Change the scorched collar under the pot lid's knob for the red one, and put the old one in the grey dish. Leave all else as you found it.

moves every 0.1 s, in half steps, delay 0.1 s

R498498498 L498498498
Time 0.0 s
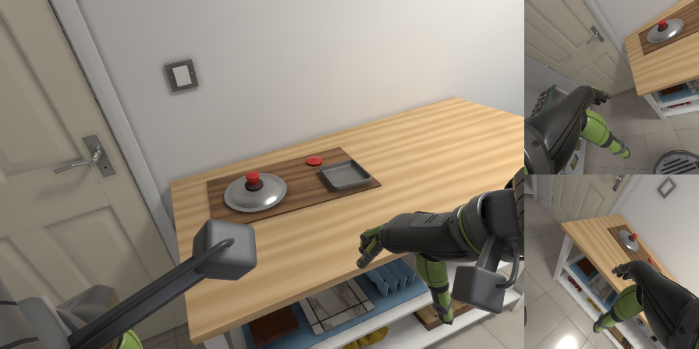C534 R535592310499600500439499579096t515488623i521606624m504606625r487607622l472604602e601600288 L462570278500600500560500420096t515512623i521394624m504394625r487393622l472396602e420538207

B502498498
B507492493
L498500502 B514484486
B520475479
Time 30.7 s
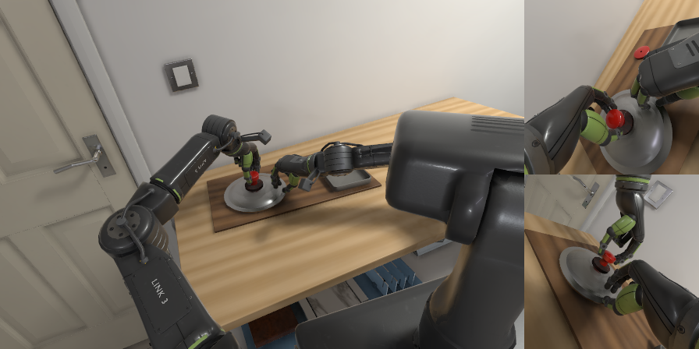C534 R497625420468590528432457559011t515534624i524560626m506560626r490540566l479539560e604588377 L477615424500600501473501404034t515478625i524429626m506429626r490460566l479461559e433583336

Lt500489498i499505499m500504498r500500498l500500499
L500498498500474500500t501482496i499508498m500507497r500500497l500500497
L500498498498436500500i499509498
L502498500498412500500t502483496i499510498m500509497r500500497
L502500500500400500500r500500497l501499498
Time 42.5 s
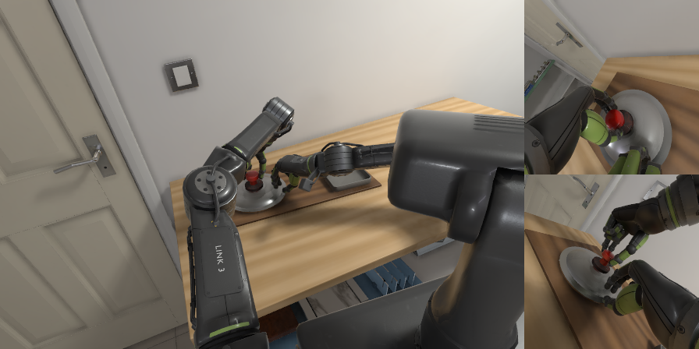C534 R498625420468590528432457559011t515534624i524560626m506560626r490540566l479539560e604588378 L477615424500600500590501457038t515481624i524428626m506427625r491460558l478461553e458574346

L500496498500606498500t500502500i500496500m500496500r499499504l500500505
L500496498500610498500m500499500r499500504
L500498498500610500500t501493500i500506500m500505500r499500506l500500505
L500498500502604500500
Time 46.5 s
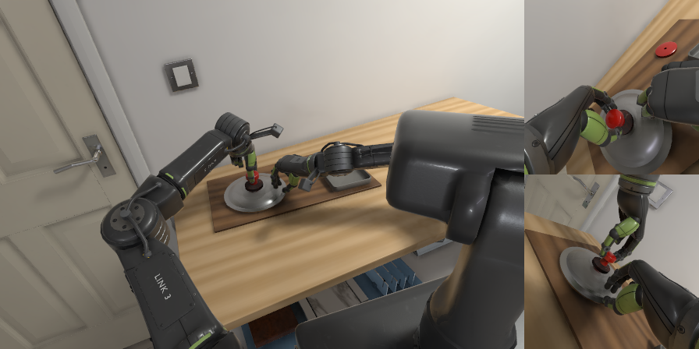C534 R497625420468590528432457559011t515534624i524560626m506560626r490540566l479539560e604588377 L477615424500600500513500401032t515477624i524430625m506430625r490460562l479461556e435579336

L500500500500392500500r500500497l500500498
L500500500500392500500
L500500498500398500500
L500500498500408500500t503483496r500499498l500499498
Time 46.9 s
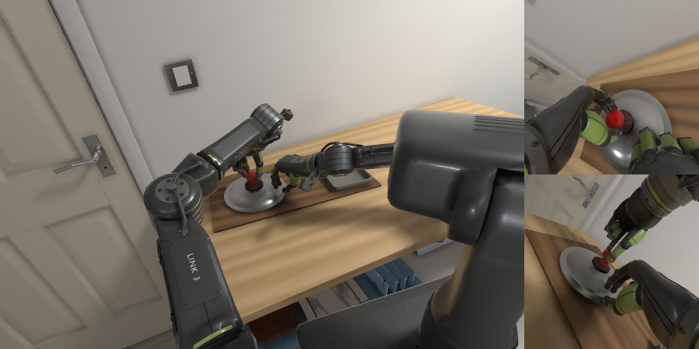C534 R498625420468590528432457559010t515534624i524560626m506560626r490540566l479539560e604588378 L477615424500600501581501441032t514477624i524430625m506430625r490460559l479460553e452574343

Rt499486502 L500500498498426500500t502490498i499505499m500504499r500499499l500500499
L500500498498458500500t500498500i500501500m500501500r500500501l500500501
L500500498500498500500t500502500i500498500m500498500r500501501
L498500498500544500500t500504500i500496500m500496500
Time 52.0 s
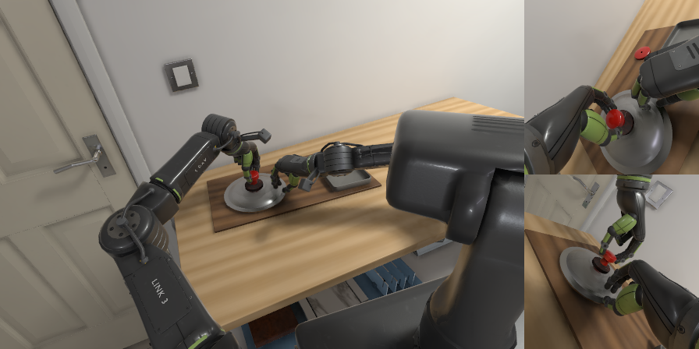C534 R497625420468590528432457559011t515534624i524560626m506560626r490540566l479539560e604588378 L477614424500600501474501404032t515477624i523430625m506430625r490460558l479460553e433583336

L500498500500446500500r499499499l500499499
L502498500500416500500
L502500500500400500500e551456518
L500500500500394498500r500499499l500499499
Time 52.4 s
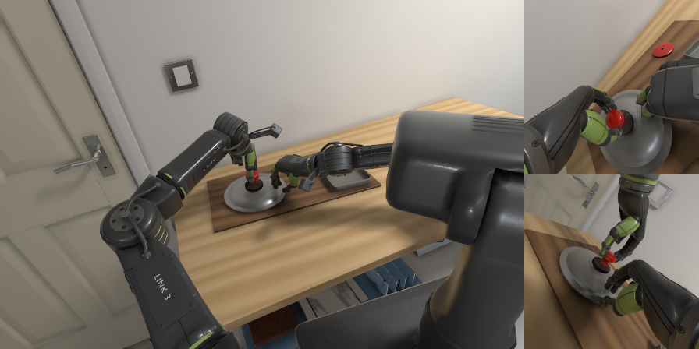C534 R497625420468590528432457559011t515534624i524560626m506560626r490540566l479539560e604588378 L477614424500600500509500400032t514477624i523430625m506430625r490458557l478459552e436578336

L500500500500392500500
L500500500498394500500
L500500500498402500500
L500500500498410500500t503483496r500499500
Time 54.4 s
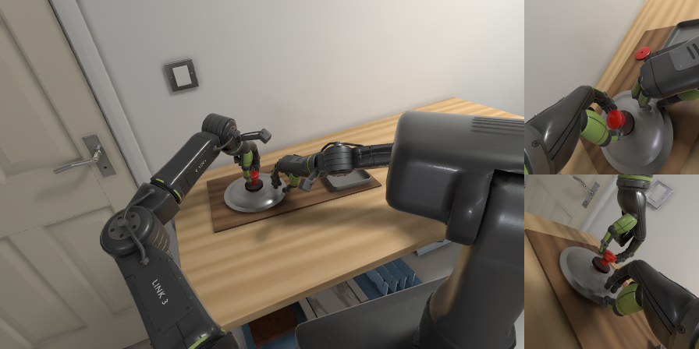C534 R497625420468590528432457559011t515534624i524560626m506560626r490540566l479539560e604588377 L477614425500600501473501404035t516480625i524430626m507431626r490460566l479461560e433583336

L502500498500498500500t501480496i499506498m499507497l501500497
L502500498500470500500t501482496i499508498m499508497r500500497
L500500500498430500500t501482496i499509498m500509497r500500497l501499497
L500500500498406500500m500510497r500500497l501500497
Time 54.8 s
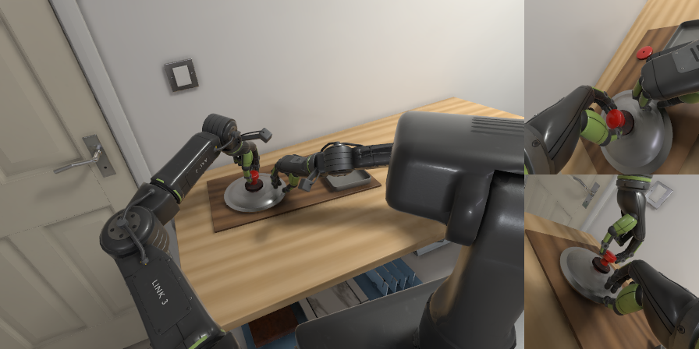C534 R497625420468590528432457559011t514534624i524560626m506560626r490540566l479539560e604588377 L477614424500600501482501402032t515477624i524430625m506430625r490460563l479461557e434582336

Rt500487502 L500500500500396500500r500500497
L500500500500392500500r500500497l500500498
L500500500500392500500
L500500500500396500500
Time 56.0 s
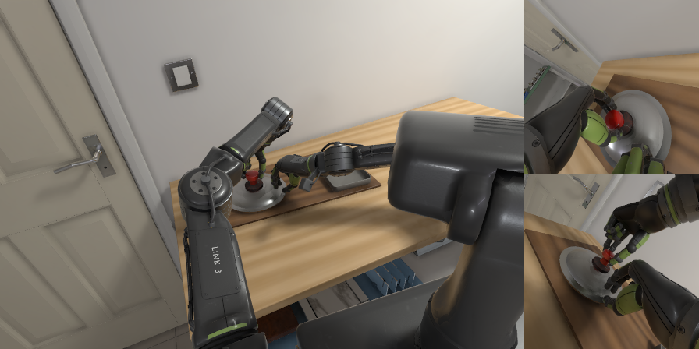C534 R498625420468590528432457559011t515534624i524560626m506560626r490540566l479539560e604588378 L477615425500600500586500449040t514482624i524427625m506426625r491461559l479461553e455574345

L500496498500608498500m500497500r500500503l501501503
L500496498500610500500t501500500r499499504l501501503
L502496500500608500500t500493500i500505500m500505500r499499505l500500504
L500498500502602498500t500494500
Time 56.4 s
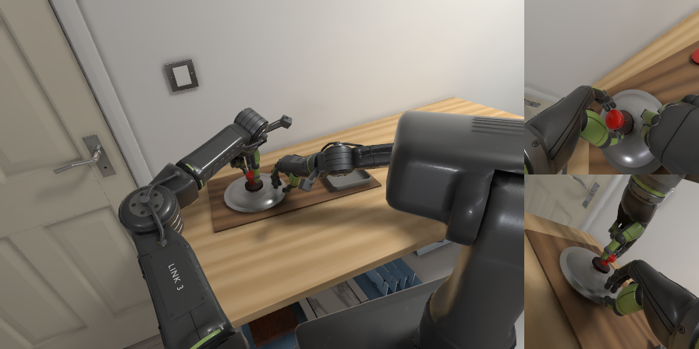C534 R498625420468590528432457559011t515534624i524560626m506560626r490540566l479539560e604588377 L477614424499600500533500406047t515484624i524423625m506422625r490461562l479461557e440576339

L498496500502586498500i500505500m500505500
L498496500502548498500t500496500i500505500m500505500
Lt500501500i500505500m500505500
L500498500500502500500i500505500m500505500
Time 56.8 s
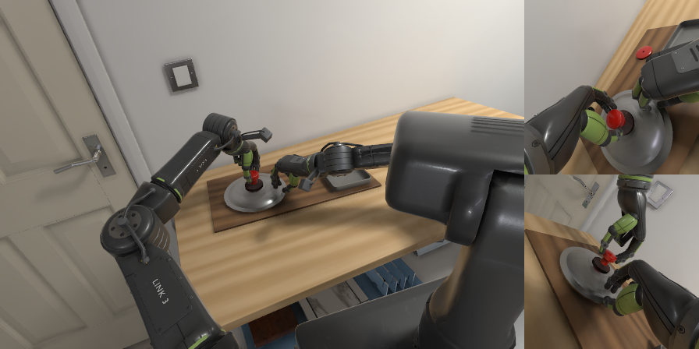C534 R497625420468590528432457559011t515534624i524560626m506560626r490540566l479539560e604588377 L477614424500600500474500403036t515479625i524429625m506428625r490460566l478461560e434583336

L500500500t500499500i500501500m500501500
Lt500491498i499503499m500503498r500500499l501500499
L500500498500488500500t501483497i499506499m500505498r500500497l501500497
L500500498500454500500t501480495i499508498m500507497
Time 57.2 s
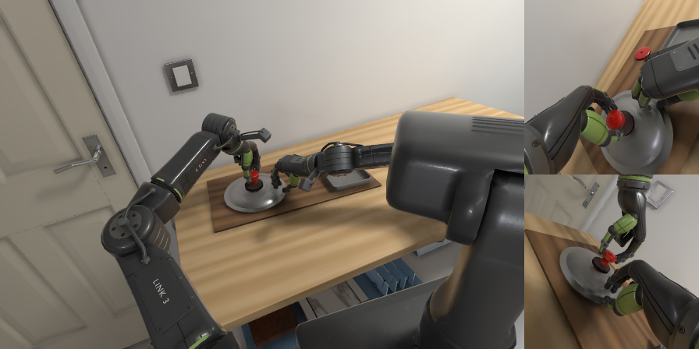C534 R497625420468590528432457559011t515534624i524560626m506560626r490540566l479539560e604588378 L477614425500600500473500404034t515480625i524430626m506430625r490460566l478461560e434583336

L500500498500424500500t502482496r500500497
L500500500500412500500t502482496i499510498m499509498r500500497l501500497
L500500500500408500500
L500500500500408500500r500500497
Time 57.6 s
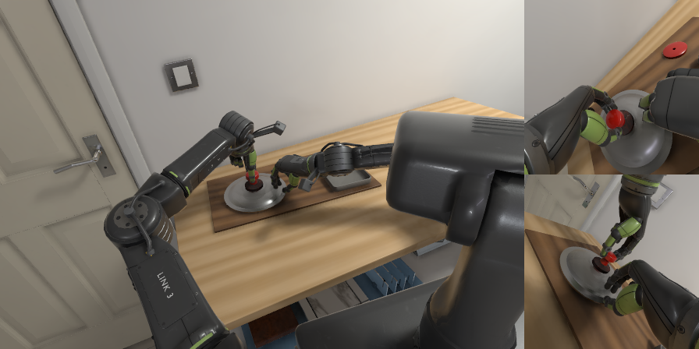C534 R497625420468590528432457559011t515534624i524560626m506560626r490540566l479539560e604588377 L477614424500600500521500402032t514477624i524431625m507431625r490460562l479461556e438578337

L500500500500410500500t503482496i498509498r500499497l500500498
Rt500487503 L500502498500410498500
L500500498500420498500m500508497r500499497l500500498
L500496498498454500500
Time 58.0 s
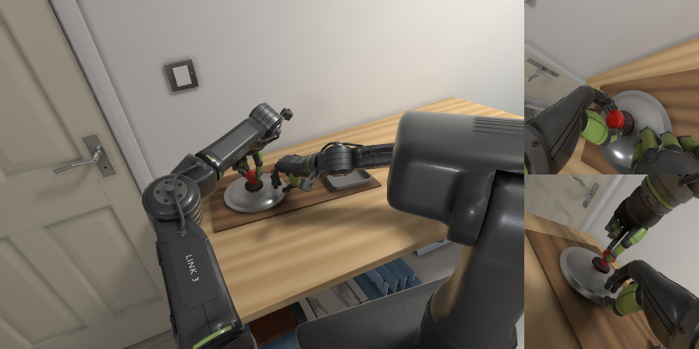C534 R497625420468590528432457559011t515534624i524560626m506560626r490540566l479539560e604588378 L477614425500600501579500439032t514478624i524431626m506431625r490459559l479461554e453574344

L500492498
L500488498r500499499l500499499
Rt499486502 L500486498
L500490498
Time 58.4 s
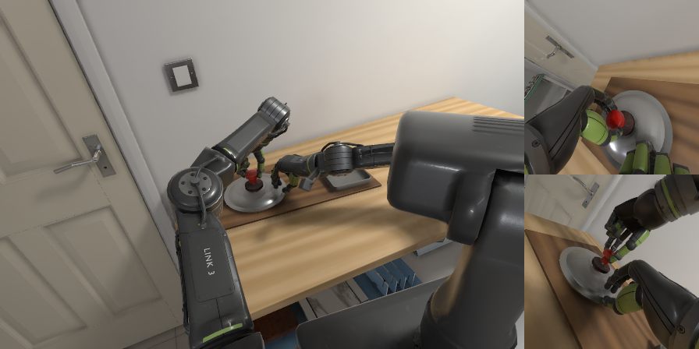C534 R498625420468590528432457559011t515534625i524560626m506560626r490540566l479539560e604588377 L477613424500600500590500456032t515478624i524431626m506431625r490459557l479460552e461573346

L500494500r500499499l500499499
L500496500
Rt499486502
hold
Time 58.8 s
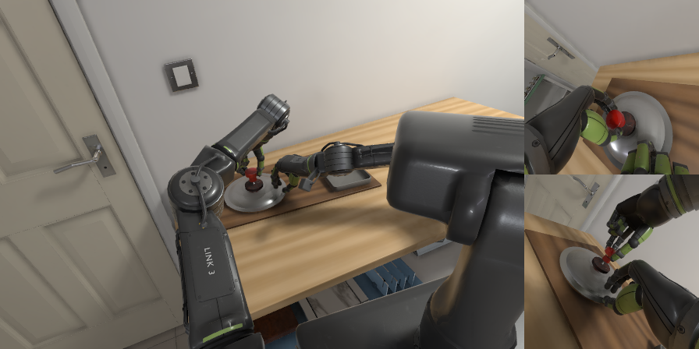C534 R498625420468590528432457559011t515534624i524560626m506560626r490540566l479539560e604588377 L477612424500600500590500456032t515478624i524431626m506431625r490458556l478459551e461573346

L500498498
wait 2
R500506498t499477502i500508500m500508500e496496501 L480498491500510500500
R500496498t499462499i500520500m500520500e498488498 L459496482500520500500
R500482498t499453496i500525500m500525500 L439494475500528500500
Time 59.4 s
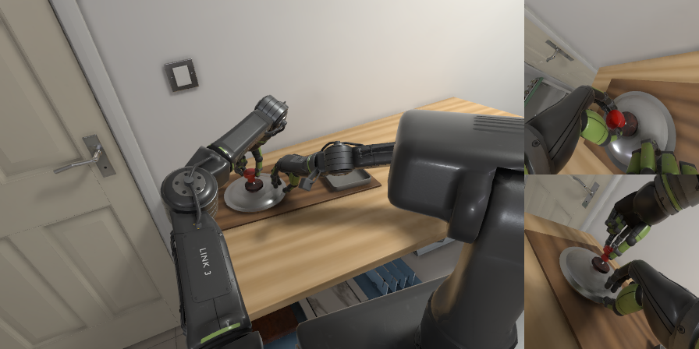C534 R498624420468590528432457560020t515528625i524564626m506564626r490540566l479539560e604587377 L474612423500600500587500451032t515478624i524431626m506431625r490458556l478459551e458573345

R500468498t500478497 L433494470500534500500
R496460499t500500499 L428492469502536500500
R490462500500500498500t502513502 L430494468502536500500
R484468500495504495500t502511501 L435498472500534498500
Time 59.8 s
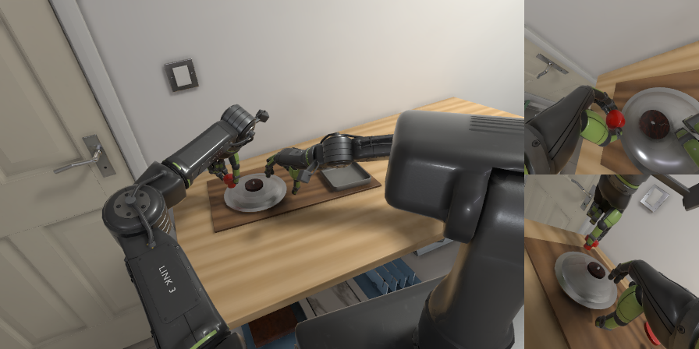C534 R496617420469591528432458560070t515500624i524586626m506586626r490540566l479539560e603582377 L457611417500600501569501428032t515478624i524431626m506431625r490458556l478459551e434573332

R479476505490510489500t500507501 L441498475498534498500
R471484507486514486500t499503500 L455498481500536500500
R467490507483516484500 L465498485500536500500
R465492507483516482500 L469500484500536500500
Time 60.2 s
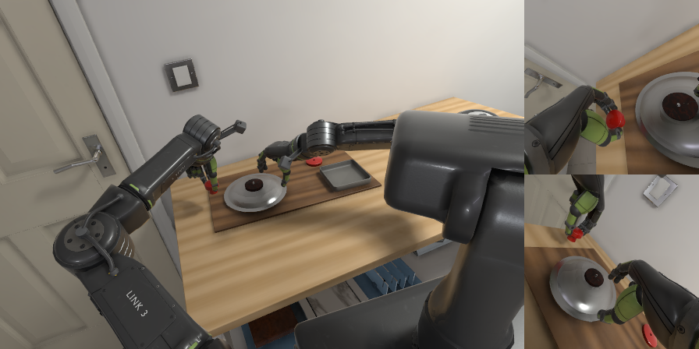C534 R490614422480596520434472570064t515507625i524586626m506586626r490540566l479539560e590576376 L446611413500600500548500412032t515478624i524431626m506431625r490458556l478459551e423577323

R463494508483514484500e418480490 L471500484500536500500
R462496506483514484500 L470498486502536500500
R465496507483514484500 L470498486502536500500
R468496505486512488500 L470498486500536500500
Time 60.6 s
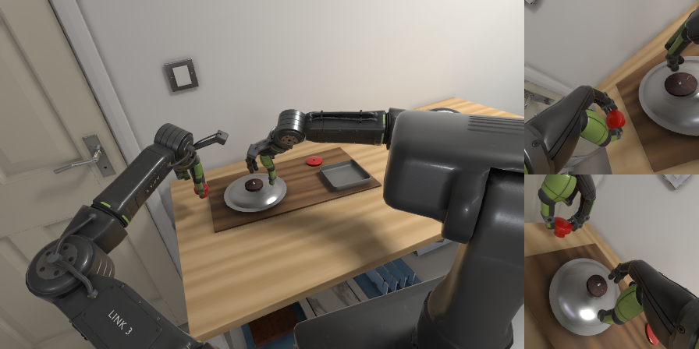C534 R483614423492599509439488578064t515507624i524586626m506586626r490540566l479539560e577574375 L440611410501600501525501403032t515478624i524431626m506431625r490458556l478459551e418580317

R474496504490510489500 L472500486500534502500
R483496505493508493500e446516488 L478498487500530502500
R490498502495506497500e465518493 L484498490500522500500
R498498500498502498500e479512497 L493496495500512500500
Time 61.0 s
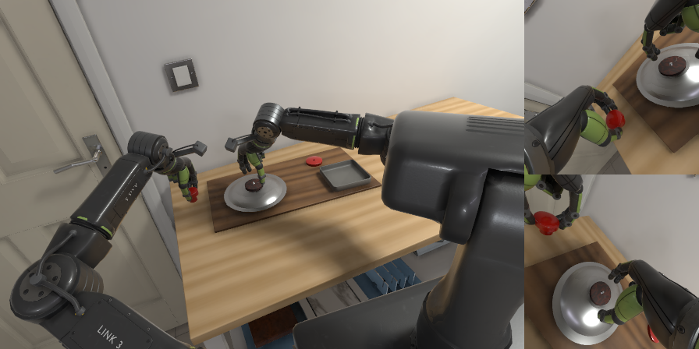C534 R478614424499600501444499583064t515507624i524586626m506586626r490540566l479539560e562575371 L434611408500600501501501400032t515478624i524431626m506431625r490458556l478459551e414583313

R502496500500500498500
hold
R502498498
hold
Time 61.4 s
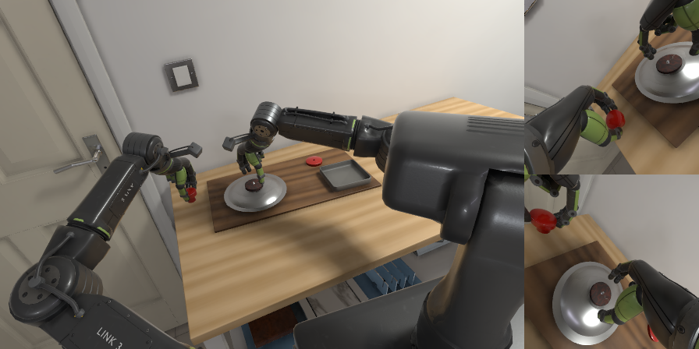C534 R478614424501600500444500583064t515507624i524586626m506586626r490540566l479539560e559577371 L433611408500600501498501400032t515478624i524431626m506431625r490458556l478459551e413584312

hold
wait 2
R504498499 L504498499
R506498499 L506496499
hold
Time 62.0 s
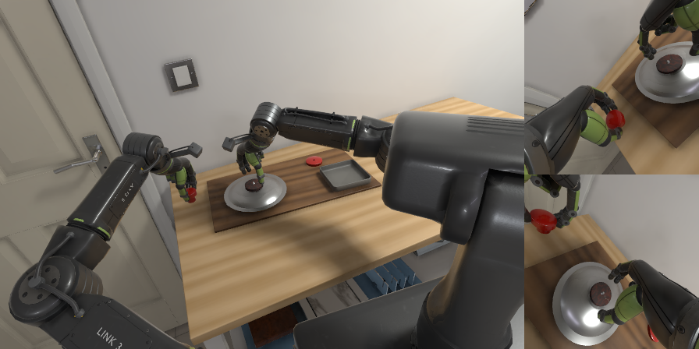C534 R478614424501600500444500583064t515507624i524586626m506586626r490540566l479539560e559577371 L433611408500600501498501400032t515478624i524431626m506431625r490458556l478459551e413584312

L504496497
hold
hold
R496506501 Lt501482496i499509497m500507498l500499500
R490516502500502502500
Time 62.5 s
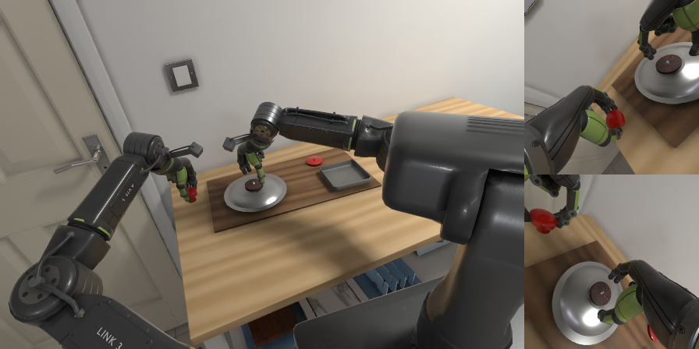C534 R478614424501600500444500583064t515507624i524586626m506586626r490540566l479539560e559577371 L434611408500600501498501400032t515478624i524431626m506431625r490458556l478459551e413584312

R492524499
R498526498
R502522498
R502518500t500505500i500496500m500495500
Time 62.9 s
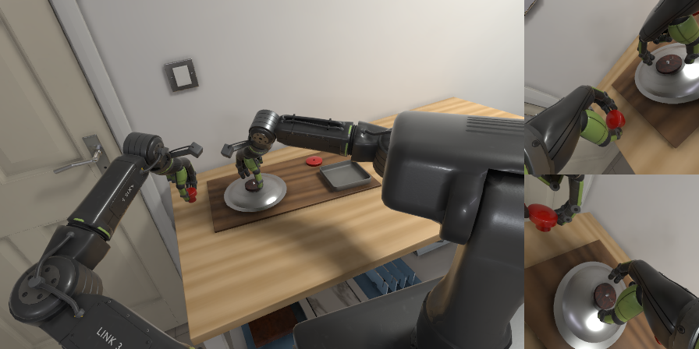C534 R476619425500600500445500584064t515507624i524586626m506586626r490540566l479539560e558580371 L434611408500600501498501400032t514478624i524431625m506431625r490457556l478458551e413584312

R502514500
R504512497i500496500m500495500
Rt500504500i500495500m500495500
Rt500504500i500495500
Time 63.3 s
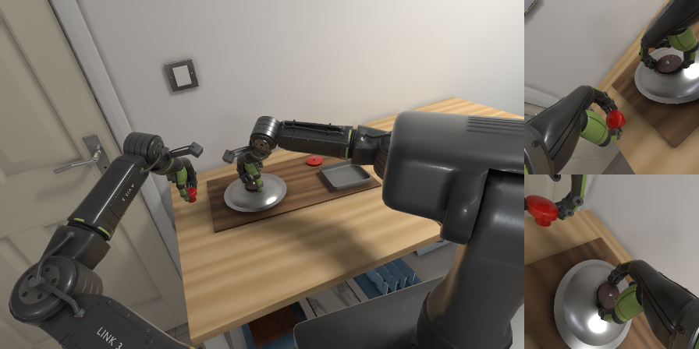C534 R476622425500600501445499584056t515511624i524582626m506583625r490540566l479539560e559581372 L434611407500600501498501400032t514478624i524431625m506431625r490457556l478458551e413584312

Rt500504500i500495500
Rt500504500i500495500
Rt500499500i500499500
R504502497m500495500
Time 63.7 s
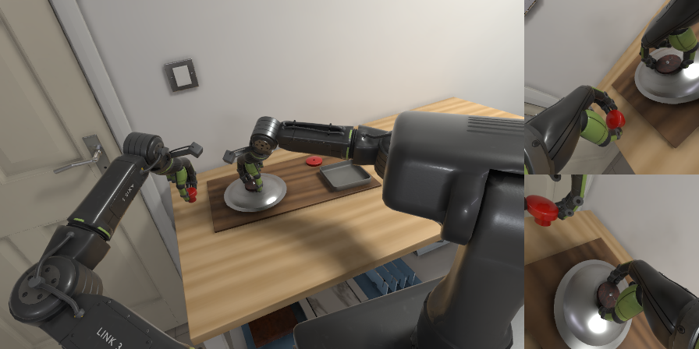C534 R476622425499600501445499584053t515513625i524579626m506583626r490540566l479539560e559581372 L434611407500600501498501400032t514478624i524431625m506431625r490457556l478458551e413584312

R504500497t500504499i499497499m500498499
R503500495t501511499i499494499m500495499r500500498l500500498
Rt501518498i499491499m500492499r500500497l501500497
R504496497t501517498i499490499m500492499
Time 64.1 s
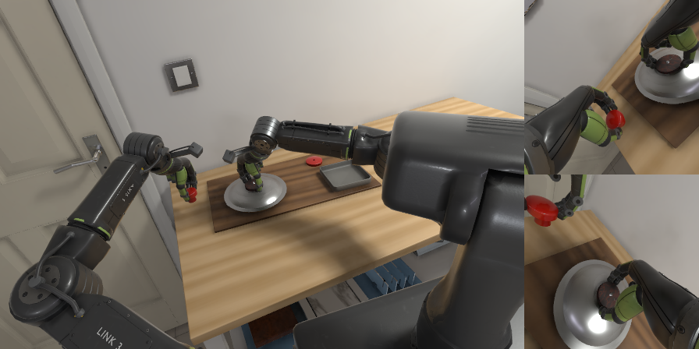C534 R476622425500600501445499584050t515514624i524579625m506581625r490540565l478539559e559581372 L434611408500600501498501400032t514478624i524431625m506431625r490457556l478458551e413584312

R504492497t501517498i499488499m500491499r500500497l501501497
R502484498m500491498r500500497
R502476498t501517497l501500498
R504472497t501518497r500500497l500500498
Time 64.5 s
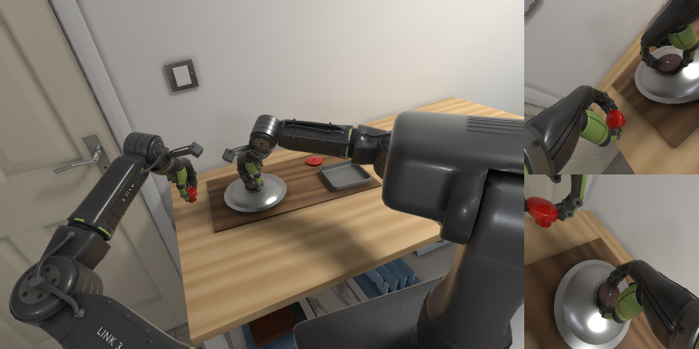C534 R476621425500600500445500584049t515515624i524577626m506580625r490540562l479540556e559581372 L434611408500600501498501400032t514478624i524431625m506431625r490457556l478458551e413584312

R504472497
R508466499t502518497r500501497l500500498
R518460499
R545474503500504500500r500501498l500501498e538480508
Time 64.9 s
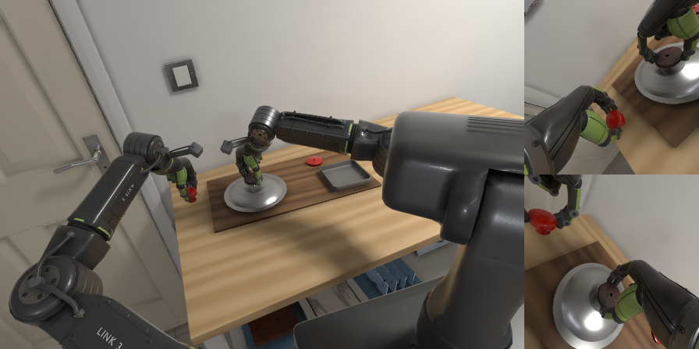C534 R476615425500600500445500583048t514514624i524577626m506579625r490540559l479540554e558578371 L434611408500600501498501400032t514478624i524431625m506431625r490457556l478458551e413584312

R574494505500508500500e572482519
R592506508500510500500e588488521
R596510507498510500500r500501499l500501499 Lt503482496
R596512507498510500500
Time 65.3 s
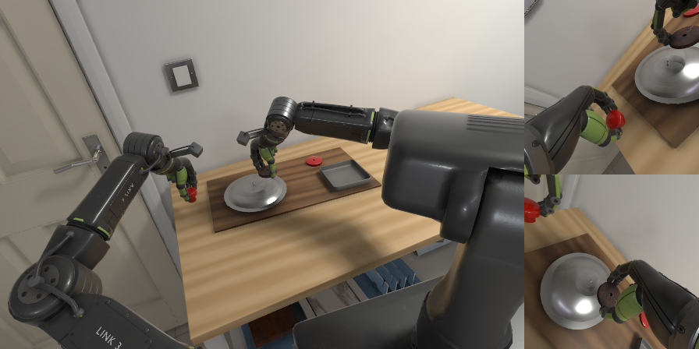C534 R490613426500600501449499586048t514514624i524577626m506579625r490541557l478541552e572574374 L434611408500600501498501400032t514478624i524431625m506431625r490457556l478458551e413584312

R596510507500510500500
R598512507500510500500r499501499
R598512507500510500500e580500496
R596512507498510500500
